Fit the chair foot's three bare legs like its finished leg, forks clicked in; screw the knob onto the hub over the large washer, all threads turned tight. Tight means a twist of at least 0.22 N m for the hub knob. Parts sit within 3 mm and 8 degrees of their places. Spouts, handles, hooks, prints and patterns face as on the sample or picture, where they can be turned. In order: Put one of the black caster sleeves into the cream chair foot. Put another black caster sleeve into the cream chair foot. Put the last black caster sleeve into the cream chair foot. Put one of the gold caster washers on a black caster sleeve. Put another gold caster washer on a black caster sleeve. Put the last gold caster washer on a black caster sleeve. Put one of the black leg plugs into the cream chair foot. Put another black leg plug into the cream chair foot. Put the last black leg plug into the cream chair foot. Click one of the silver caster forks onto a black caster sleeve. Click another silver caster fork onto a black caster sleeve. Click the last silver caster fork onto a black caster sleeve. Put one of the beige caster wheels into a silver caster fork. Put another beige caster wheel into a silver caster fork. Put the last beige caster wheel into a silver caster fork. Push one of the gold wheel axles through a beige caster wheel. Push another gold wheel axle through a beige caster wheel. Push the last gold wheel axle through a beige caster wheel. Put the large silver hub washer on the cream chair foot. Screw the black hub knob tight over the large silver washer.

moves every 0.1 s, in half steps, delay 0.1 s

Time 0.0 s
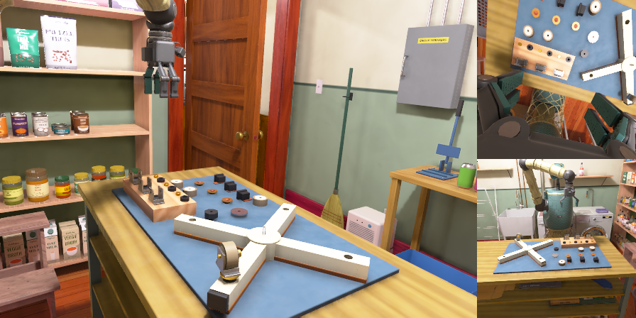C515 R445525505500600500555500416112e433439388

hold
B505500500
B518500500
B531500500
B535500500
B529500500
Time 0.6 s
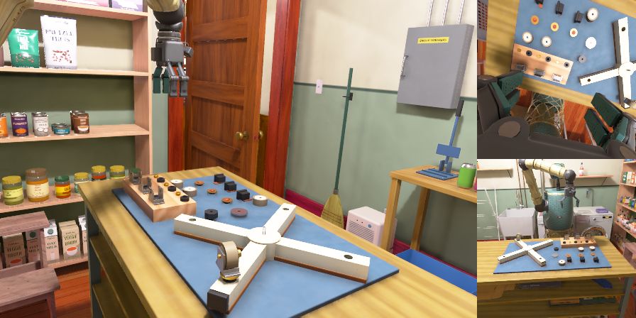C515 R455525511500600500555500416112e443439394

B515500500
hold
hold
hold
hold
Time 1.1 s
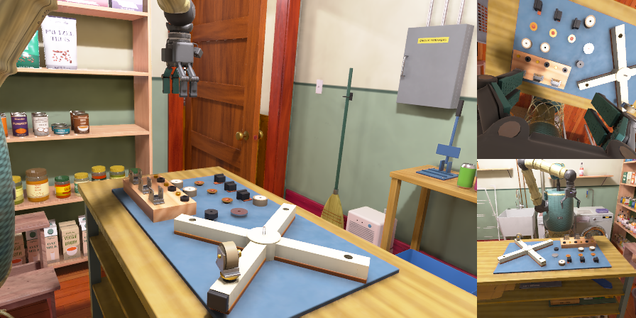C515 R458525513500600500555500416112e446439396

R500498500
R496486500e500488500
R498474501e500476500
R500466500e500464500
R500458500e499458498
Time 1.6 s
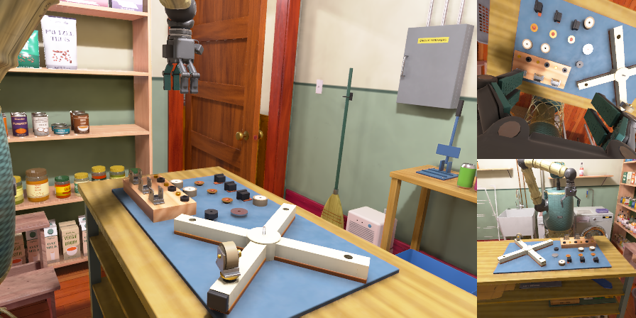C515 R458520513500600500555500416112e446435396

R498446501e497454499
R498448501e497456499
R500456500e499458498
R500460500e500460500
R500460500e500460500
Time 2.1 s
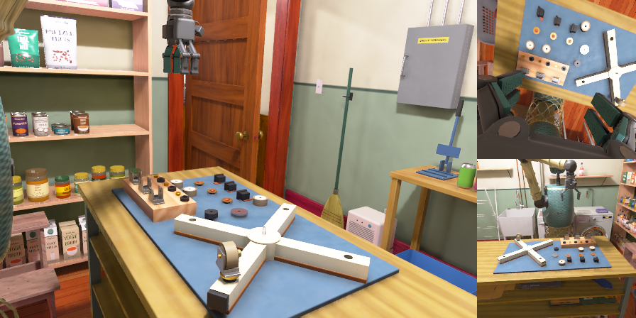C515 R458507513500600500555500416112e445423396

R498458501e500460500
R498462501e500460500
R500464500e500460500
R500460500e500460500
R500460500e500460500
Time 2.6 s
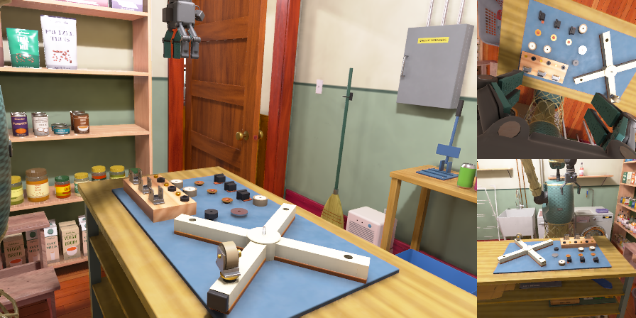C515 R458496513500600500555500416112e445412396

R498460501e500460500
R498460501e500460500
R500460500e500460500
R500466500e503460501
R500476500e504464503
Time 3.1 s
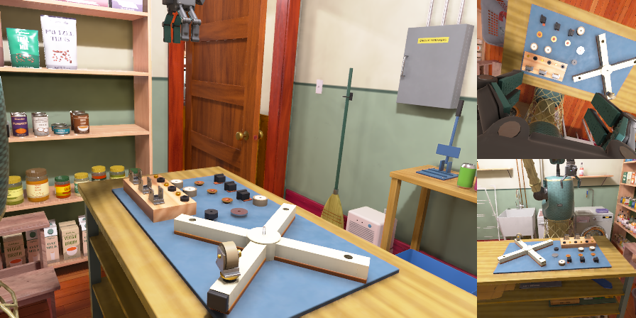C515 R458485513500600500555500416112e445401396

R500488500e503480501
hold
hold
hold
hold
R493494508500498500500
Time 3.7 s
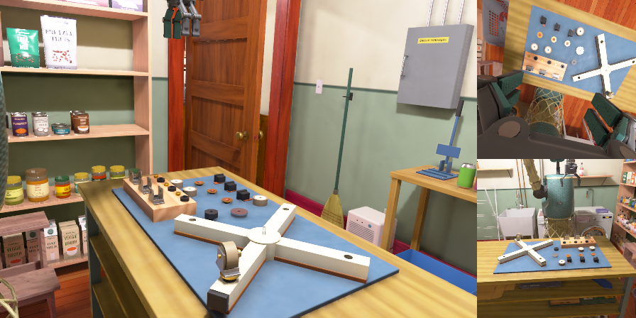C515 R458484513500600500555500416112e446398396

R486492520500494500500
R474492542500488500500
R462500559500482500480e497510553
R454520569500478500500e500516564
R456544568500476500462e503522570
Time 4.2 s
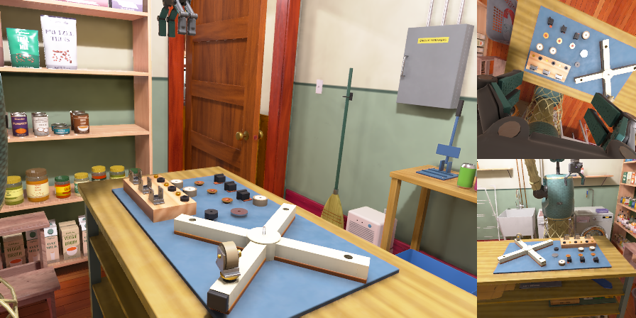C515 R451483523500600500563500423108e445400407

R462566559500476500500e510526566
R470582548502476499482e516530559
R476590536503476501500e521534552
R481596529501476502484e523538547
R485600523500476500500e525540546
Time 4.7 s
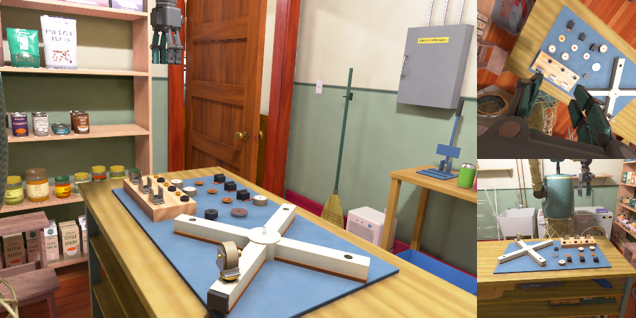C515 R442504537500600499579500439055e449409424

R486602520502476499495e524540544
R488602517502476499500e523540542
R491600513502476499500e523544542
R490600512500476500500e523546542
R492602511500476500500e523548542
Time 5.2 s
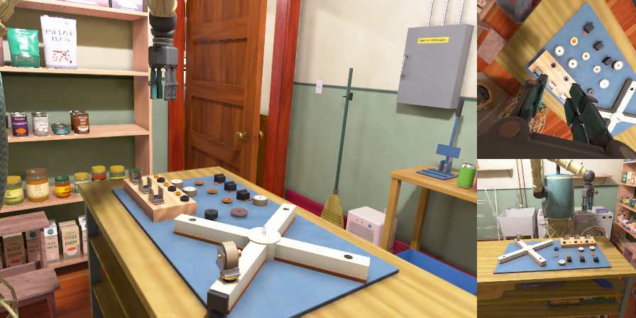C515 R439532542500600500591500459042e455421437

R495602512502476499500e522550540
R495604509500476500500
R496602506500476500500
R495602504502476499500e519556540
R495602504502476499500
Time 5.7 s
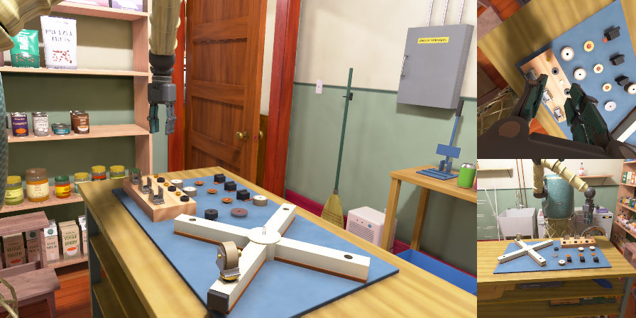C515 R437561544500600499598500481042e461436449

R497602504501476502500
R497598504500478500500
R499594503502480499500e510560535
R499578503502484499500e511554528
R497564499500490500500e506542522
